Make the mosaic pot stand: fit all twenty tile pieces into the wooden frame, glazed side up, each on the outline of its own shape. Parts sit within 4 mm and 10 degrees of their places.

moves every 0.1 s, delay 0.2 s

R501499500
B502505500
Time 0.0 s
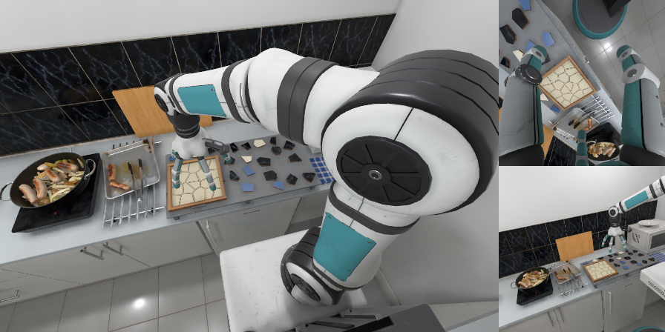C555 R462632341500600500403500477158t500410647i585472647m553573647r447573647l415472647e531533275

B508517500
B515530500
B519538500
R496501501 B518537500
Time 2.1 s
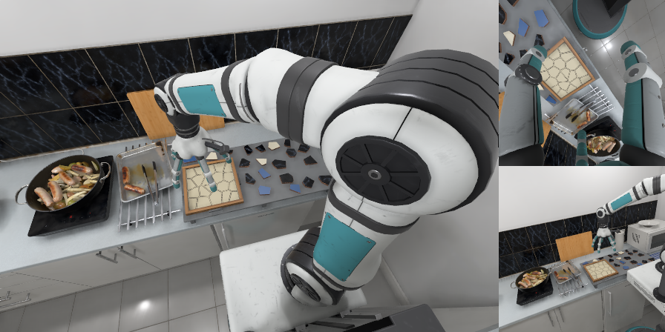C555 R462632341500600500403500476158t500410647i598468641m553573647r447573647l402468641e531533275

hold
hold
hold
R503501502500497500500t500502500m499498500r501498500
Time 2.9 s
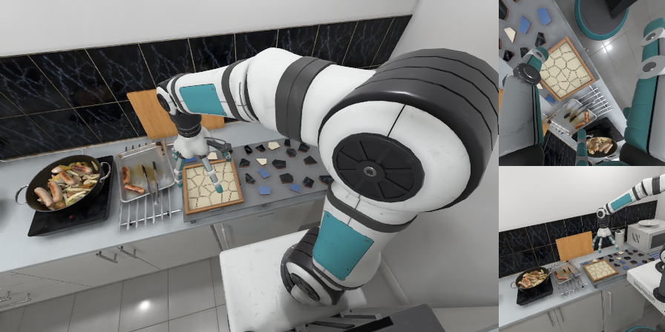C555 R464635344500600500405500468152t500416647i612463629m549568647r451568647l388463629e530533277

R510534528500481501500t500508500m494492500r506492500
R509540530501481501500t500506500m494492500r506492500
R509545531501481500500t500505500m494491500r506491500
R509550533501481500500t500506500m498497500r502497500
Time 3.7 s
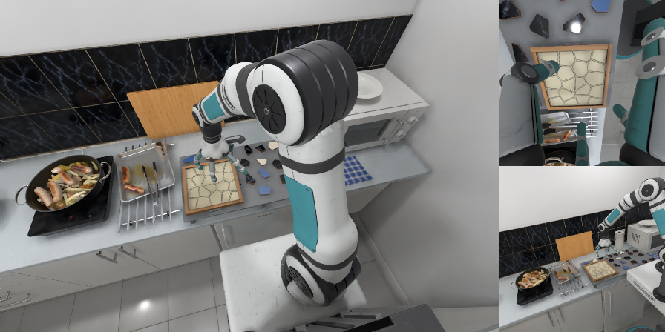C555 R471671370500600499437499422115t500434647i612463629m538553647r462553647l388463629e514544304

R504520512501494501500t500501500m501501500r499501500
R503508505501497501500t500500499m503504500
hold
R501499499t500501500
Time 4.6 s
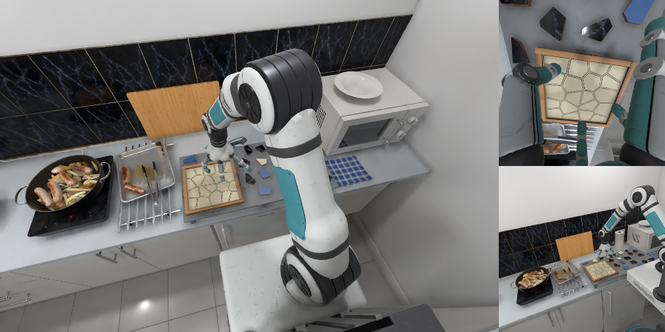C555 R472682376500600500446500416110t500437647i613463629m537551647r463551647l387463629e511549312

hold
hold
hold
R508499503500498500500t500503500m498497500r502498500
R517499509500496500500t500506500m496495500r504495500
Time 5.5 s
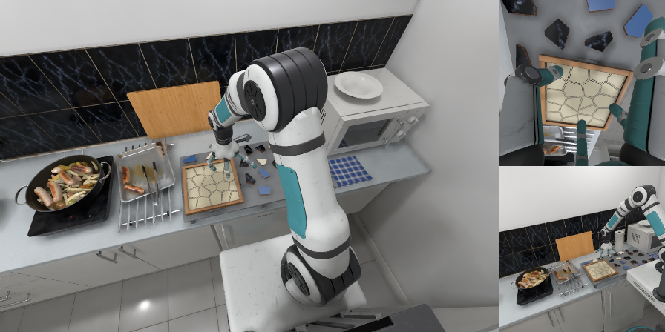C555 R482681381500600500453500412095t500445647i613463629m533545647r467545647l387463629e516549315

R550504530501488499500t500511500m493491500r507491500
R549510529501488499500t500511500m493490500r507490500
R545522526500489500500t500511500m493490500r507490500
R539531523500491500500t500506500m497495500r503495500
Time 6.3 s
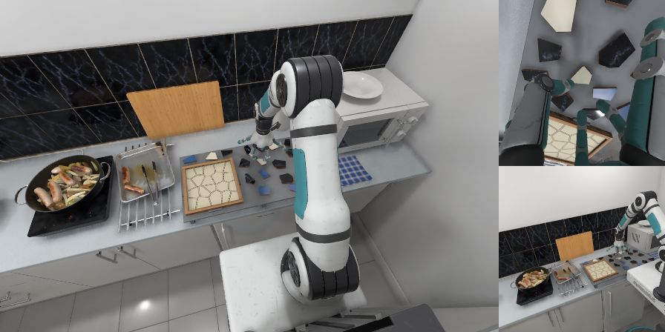C555 R517696402499600499481499402049t500468647i613463629m519526647r481526647l387463629e528562333

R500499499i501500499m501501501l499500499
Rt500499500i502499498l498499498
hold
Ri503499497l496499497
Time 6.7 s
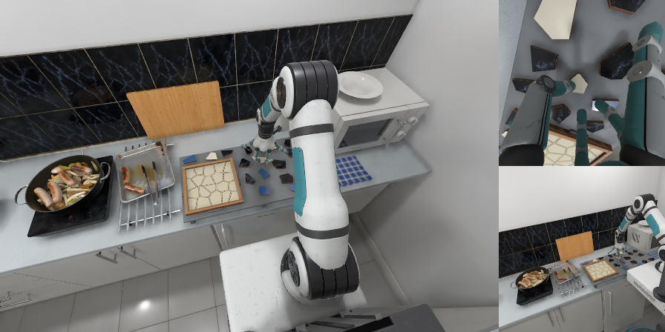C555 R518700403500600500482500402046t500470647i610464632m519525647r482525647l390464632e528563334

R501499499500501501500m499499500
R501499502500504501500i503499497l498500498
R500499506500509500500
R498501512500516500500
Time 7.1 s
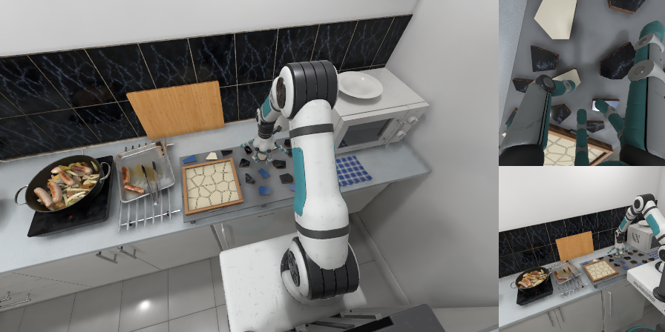C555 R518700404500600500480500402046t500469647i611464631m518525647r482525647l387464629e528563334

R497502516500521500500
R499503513500518500500
R500503508500511500500
R501502502500505500500
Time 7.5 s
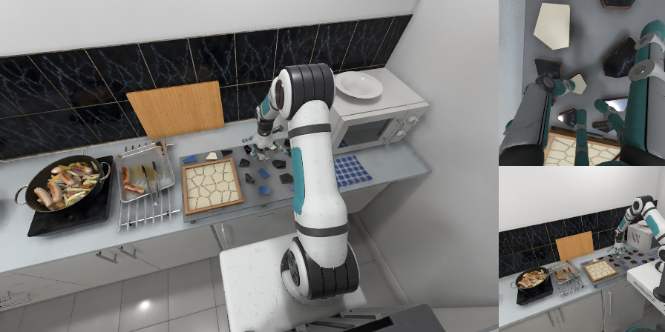C555 R517701409500600500457500410045t500469647i611464631m518525647r482525647l387464629e528567337

hold
hold
R500503499501499500500
R501508499501498500500
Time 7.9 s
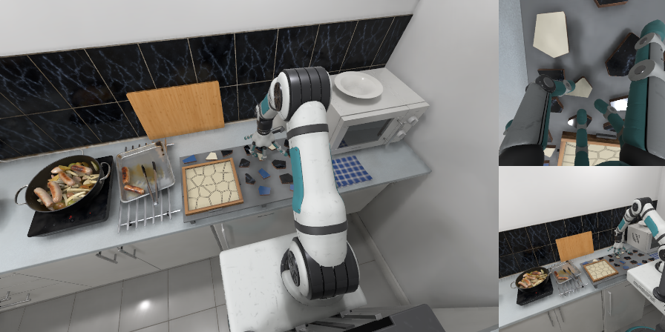C555 R517702410500600499451500413045t500469647i611464631m518525647r482525647l387464629e528568338

R501511499500498500500
R501511500500498500500
R501508499
R501505499
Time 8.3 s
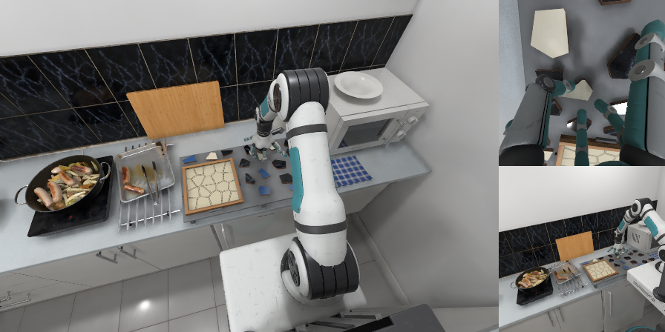C555 R517705411500600500453500412045t500469647i611464631m518525647r482525647l387464629e527570340

hold
R501500499
hold
hold
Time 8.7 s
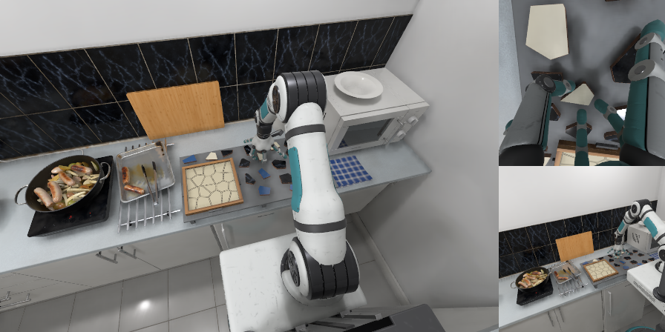C555 R517708410500600500454500411045t500469647i611464631m518525647r482525647l387464629e527571340

R501500499
R501502499
R501503499
R501503499
R501502499
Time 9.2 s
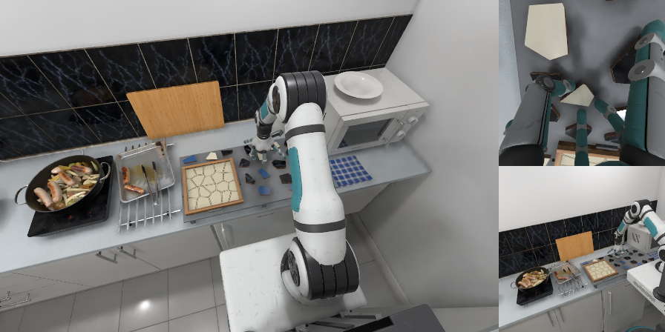C555 R517709410500600500454500411045t500469647i611464631m518525647r482525647l387464629e527572341

R501502499
R501503499
R501499499
hold
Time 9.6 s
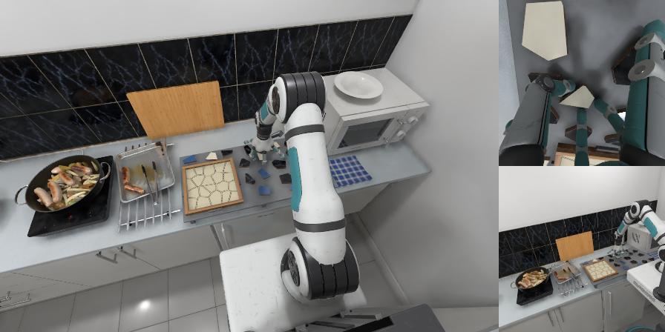C555 R517709411500600500454500411045t500469647i611464631m518524647r482525647l387464629e527572341

hold
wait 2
Rr501500500
Rt500501500i502500498m499499500r501499500
R500497499t500504500m497496500r503496500
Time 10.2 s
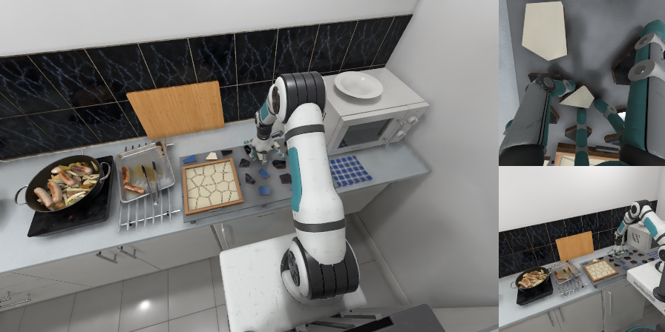C555 R517709410500600500454500411045t500469647i611464631m518524647r482525647l387464629e527572341

R500495499t500508500m495493500r505494500
R501495499t500510500m494492500r506492500
R501497499500499500500t500511500m493491500r507491500
Rt500500499m499499499r504495499
Rt500502499m498497498r501498499
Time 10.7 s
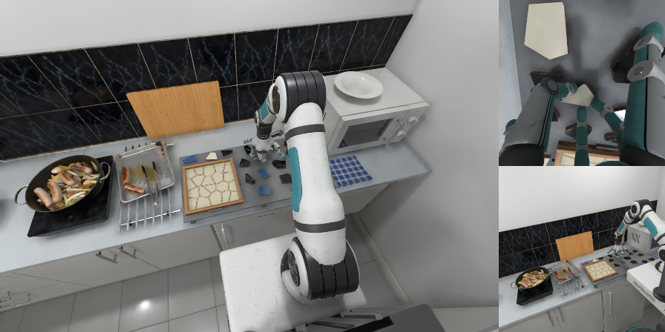C555 R517708410500600500454500411029t500478647i610465632m513518648r487518647l387464629e527571340

R501501500t500505498i502499498m496494497r503496498l502500502
Rt500510497i499500501m494492497r504494497l506502505
Ri495501504
R501499499t500509496i494502505m495492496r505494496l506502505
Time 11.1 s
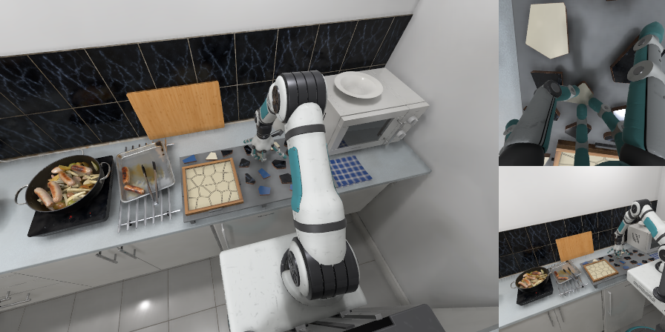C555 R517707411500600500455500411022t500481647i610465632m511516647r489515647l388464630e527571341

R501496499i494502505l506502505
R501490499i494502504l506502505
R501484499l506502504
R497482496500499501500i497501502l506502504
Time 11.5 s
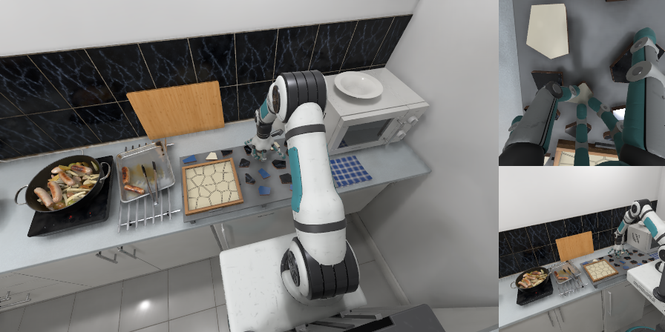C555 R517707410500600500455500411022t500481647i604466637m511516647r489514647l396466636e527570339

R491482491500497501500i495502503l507502504
R479485482500494500500i494502504l507502504
R467489473500490500500
R459492467500488500500i497501502l505501502
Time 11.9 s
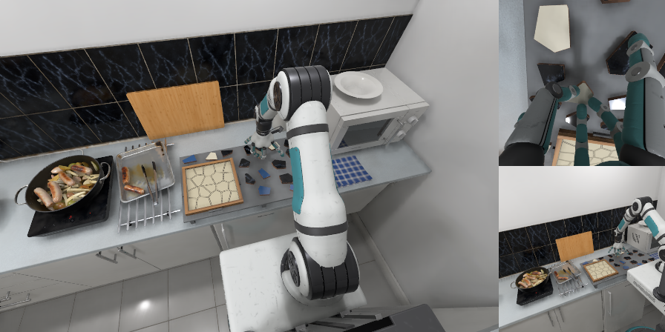C555 R514699408500600500457500410022t500481647i597468641m511516647r489514647l404469642e525564335

R457494465500487500500
R457496465500487500500l503501501
R457498465499487500500
R457498465499487501500
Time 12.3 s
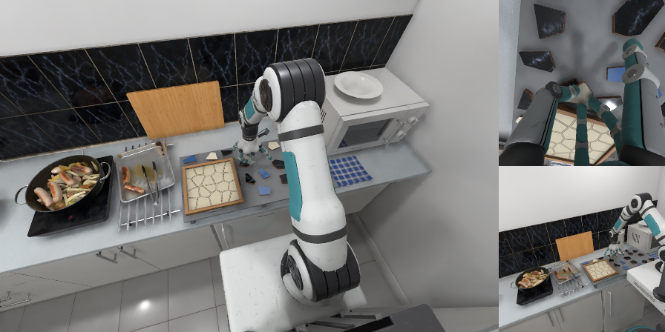C555 R496697395500600501474501403022t500481647i594470644m511516647r489514647l410470644e517559327

R458499464500487501500
R458499464500487500500
R458501465500487500500
R461503467500488501500
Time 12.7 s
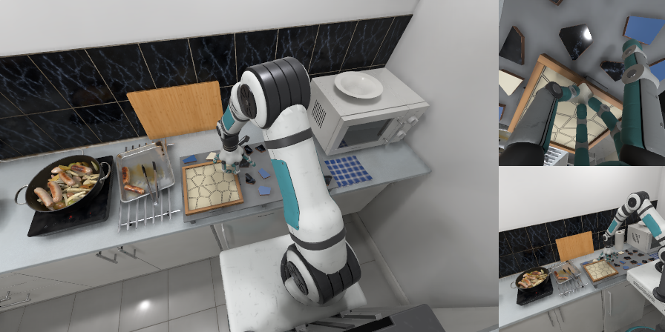C555 R477696380500600500493501400022t500481647i594470644m511516647r489514647l411471645e508556320

R465505471499489501500
R475507478499492501500
R484508486500495501500
R493505493
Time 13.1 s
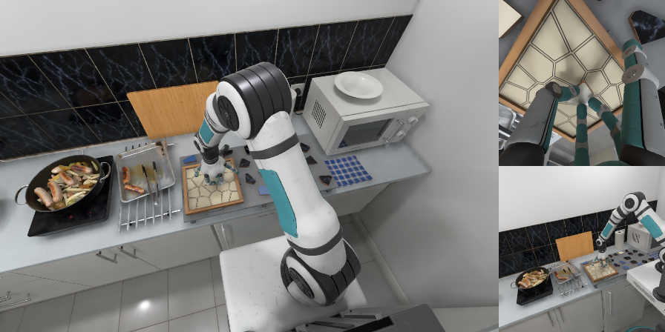C555 R461698367500600500511500401022t500481647i594470644m511516647r489514647l411471645e500557316

hold
hold
hold
R501500499
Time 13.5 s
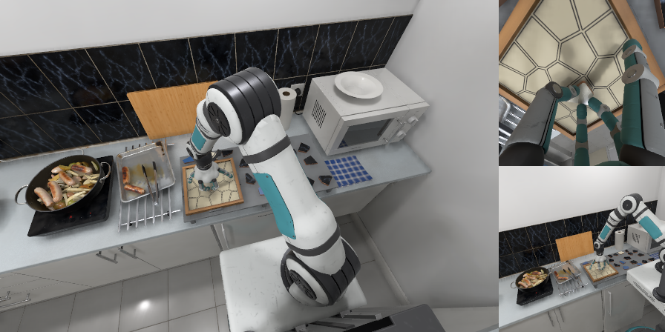C555 R458701364500600500514500401022t500481647i594470644m511516647r489514647l411471645e499558316

R501503499
R501505499
R501505499
R501504499
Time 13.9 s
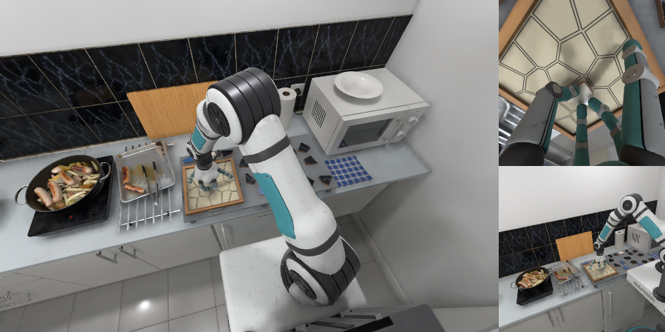C555 R457702364500600500514500401022t500481647i594470644m511516647r489514647l411471645e498558316

R501504500500500500500
hold
R502500499
hold
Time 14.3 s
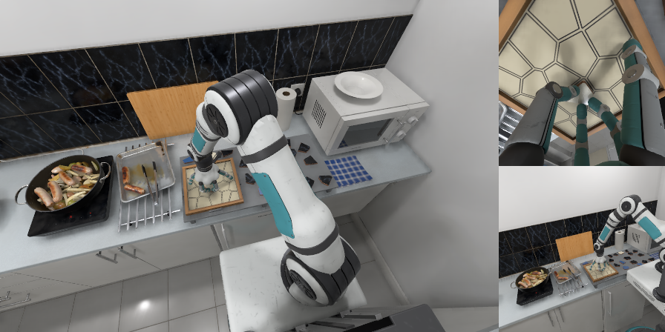C555 R457704364500600500514500401022t500481647i594470644m511516647r489514647l411471645e497560317

hold
Ri501500499
Rt500506496i503499498m496495496r503496497l497499499
R501498500t500497498i510497494m502502498r498504499l488496494
R501497500t500487500i516495489m508510500r492511500l486496492
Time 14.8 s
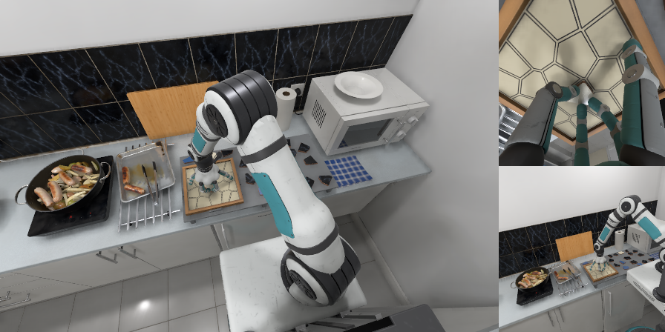C555 R458704364500600500514500401022t500481647i594470643m511516647r489514647l410471645e497560317

R501496499t500485500i513496490m509512500r491513500l485495490
R501493499t500489501i508497493l488496491
R501489500500501500500i506498494l491497492
R501488505500504500500i504499496
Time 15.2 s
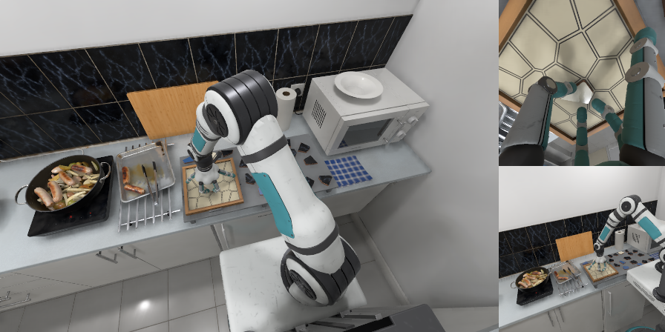C555 R458703364500600500514500401042t500470646i607465635m517523647r484523646l396466637e498559317

R500489511500509500500i504499496l497499497
R499491523500519500500i502499498l497499498
R498493534500527500500
R497496539500531500500l498499498
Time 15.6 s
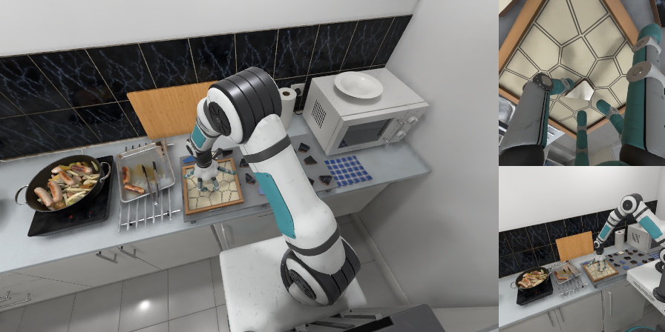C555 R457699368500600500503500400053t500466647i609465633m520528646r480528646l390464632e499558317

R496497541500533500500i504499496
R497497541500534500500
R497498541500533500500
R497501541501533500500
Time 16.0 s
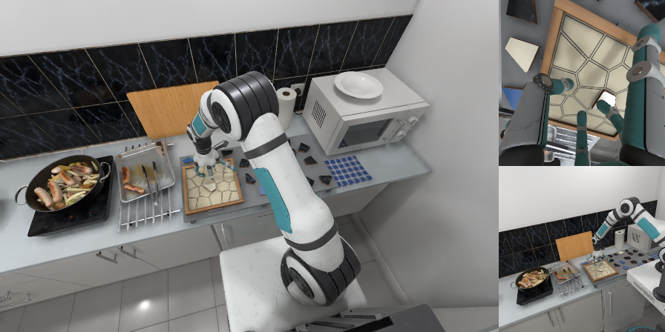C555 R455697385500600500457500409053t500466647i609465633m520528646r480528646l387463629e499566325

R497504540501533500500
R497505536501530501500
R498506531501525501500
R499506522501518500500
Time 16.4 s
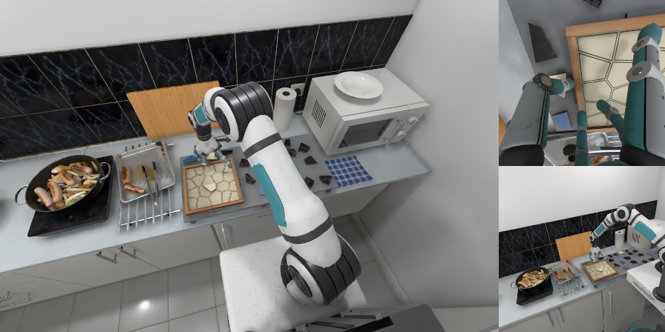C555 R454698403500600499420500440053t500466647i609465633m520528646r480528646l387463629e498577333

R500506512500511500500
R500503505
R501501501
R501499499501500500500
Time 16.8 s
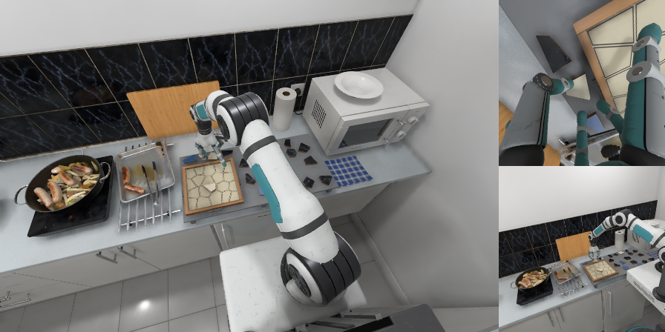C555 R453701411500600499408500461053t500466647i609465633m520528646r480528646l387463629e497584337

hold
hold
R502502500t500502500m499499500r500499500
R502505501t500506500m497496500r502497500
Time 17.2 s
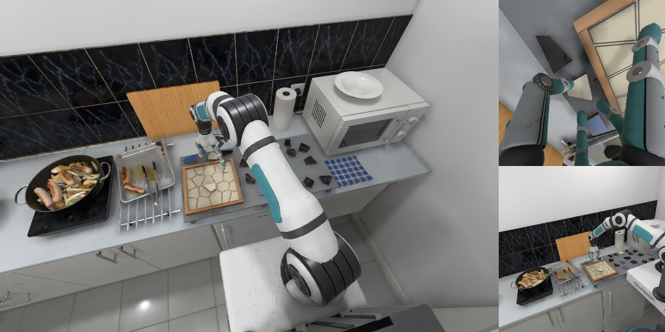C555 R453702411500600500408500461053t500466647i609465633m520528646r480528646l387463629e497584337

R502507500
R502507500500499501500r503497500
R502508499t500503499r501499500
R502508499500500500500t500506498i501499499m497496499r503497499l502501502
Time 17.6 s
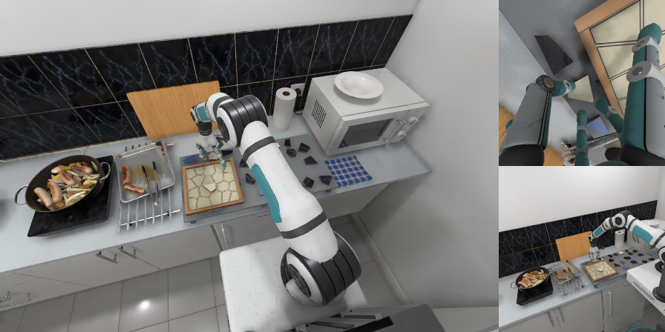C555 R453704412500600500408500461044t500471647i609465633m518525647r482525646l387463629e497586338

R501506499t500499500i504498496m499499500r501499500l500501500
R501503500i504499496
Rt500497501l499500499
Ri504499496
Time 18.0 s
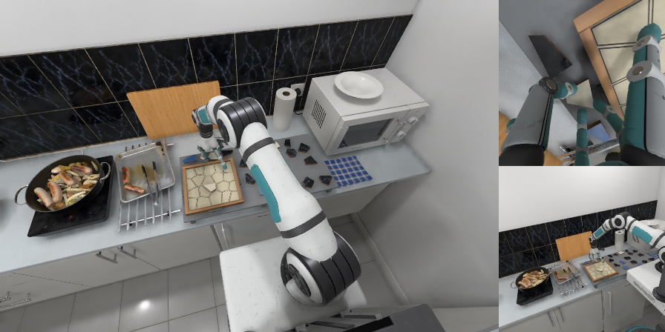C555 R453708412500600500408500461039t500473646i610464632m516522646r484523646l388464630e497588339

R501499499i502499498
hold
Rt500502500i503499497m499499500
Rt500505500m498496500r502496500
Rt500505500r504494500
Rt500499500m497496500r502497500
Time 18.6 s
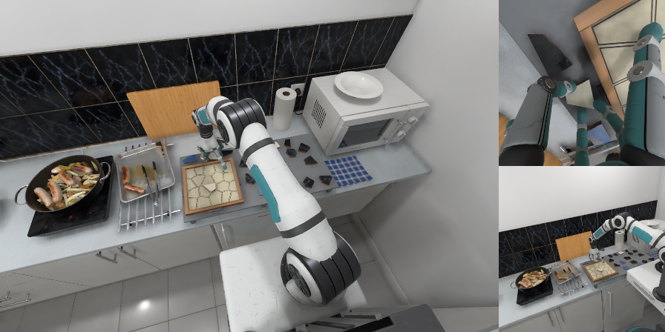C555 R453708412500600500408500461040t500472647i610464632m516522646r483523646l387464629e497588339

Rm499500500r503496501
Rt500501499m499499499r501498500
Rt500506498i502499498m497497498r501498499l501500501
Rt500509497i499500500m495495497r503496497l506501505
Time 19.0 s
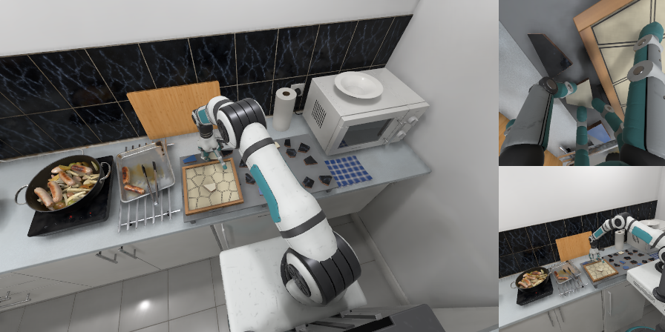C555 R453708412500600500408500461034t500473647i610464632m515520647r487518647l387464629e497588339

Rt500508497i496501504m495494497
Ri494502505l506502505
Ri495502504l506502505
Ri495502503l506502505
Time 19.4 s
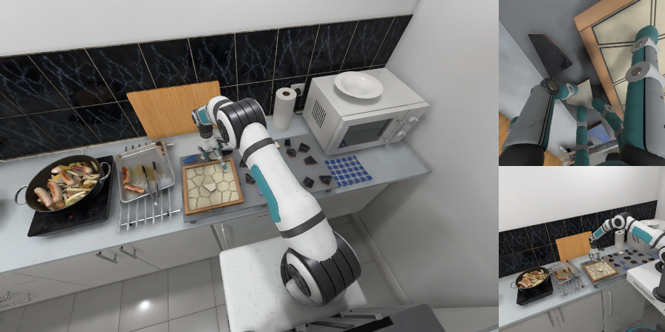C555 R453708412500600500408500461032t500477646i605466636m515520647r486519646l393465634e497588339

Ri496501503l506502504
Ri495501503l506502504
R502496499i495502503l506502504
R502492499i497501502l506502504
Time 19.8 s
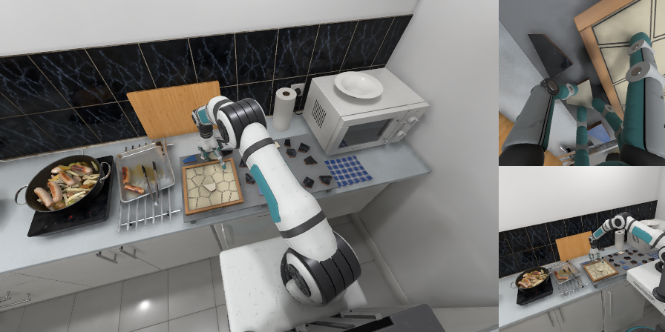C555 R453708412500600500408500461032t500477646i600467640m515520647r486519646l400467640e497588339

R501485499t500505498i497501502m495495498
R501479498t500504498i498501501m496497498r503497498l501501501
R501479492500499500500i500500499l499500499
R501484483500497500500i501500499l498499498
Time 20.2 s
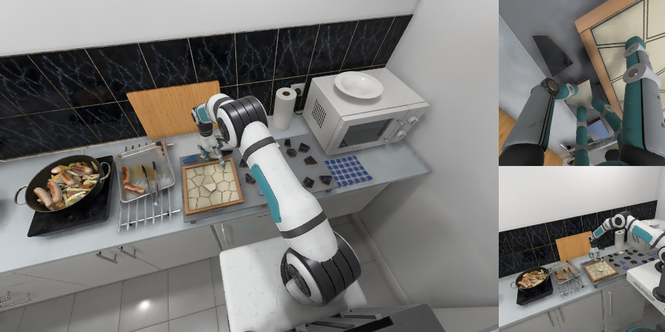C555 R453702412500600500408500461032t500477646i595469643m515519647r486519647l406469643e497584337

R500488468500495500500i499500500
R500491455500493500500l501500500
R500494447500491500500
R500497446499491500500
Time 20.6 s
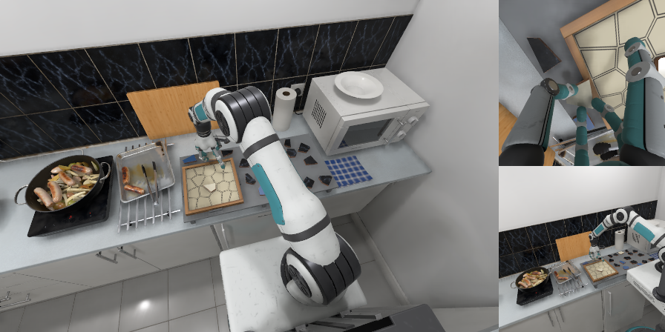C555 R453697399500600500411500454032t500477646i594469642m515519647r486519646l404469642e498573330

R500502451499492500500
R500506458499493500500
R501507470500495500500
R501506481500497500500
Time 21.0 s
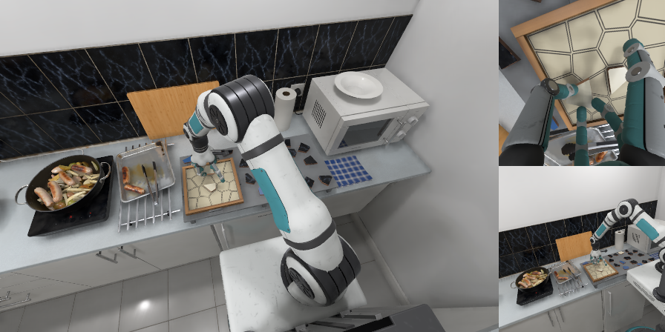C555 R452698379500600500417500444032t500477646i594469643m515519647r486519646l406469642e497564322

R501503491
hold
hold
hold
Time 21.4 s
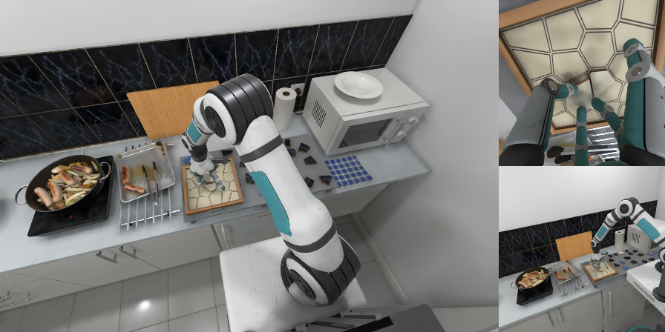C555 R452700374500600500419500441032t500477646i594469643m515519647r486519646l406469642e496563320

R501500500
R502503500
R502504500
R502504500
R501504499
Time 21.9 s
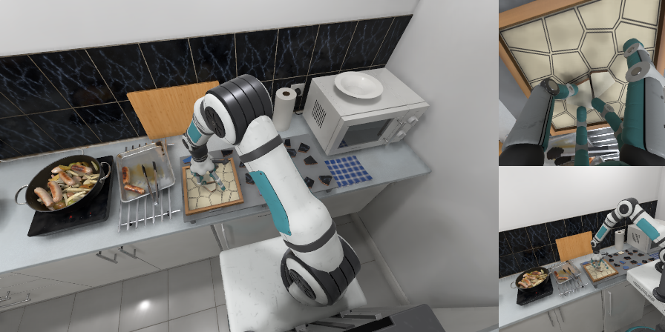C555 R452702374500600500419500442032t500477646i594469643m515519647r486519646l406469642e496564321

R501505499
R501504499
hold
hold
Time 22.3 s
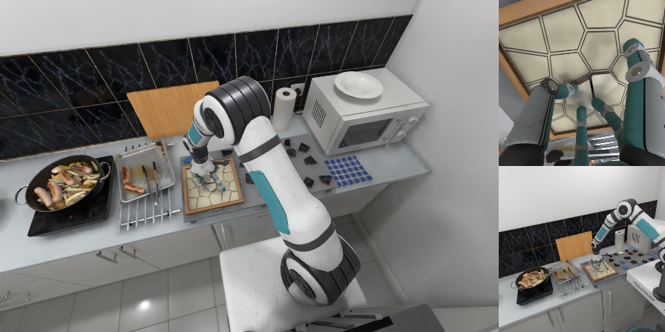C555 R452704374500600500419500442032t500477646i594469643m515519647r486519646l406469642e495565321

hold
R501498499t500501499i503499498m498499499r501499499l497499499
R501497499t500494501i511497493m502505500r497505500l490497493
R502495499t500488501i515495489m506510500r494510500l487496491
R502492499t500488501i515495489r493510501l488496491
R503490500m505507500l491497493
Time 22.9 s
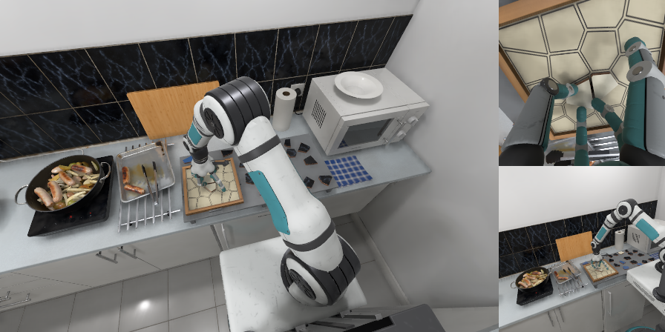C555 R452704374500600500419500442037t500473646i600467639m516521646r484521646l400467639e495564321

R508488500500499500500l494498495
R516488500
R531491501500499500500
R545494502500498500500
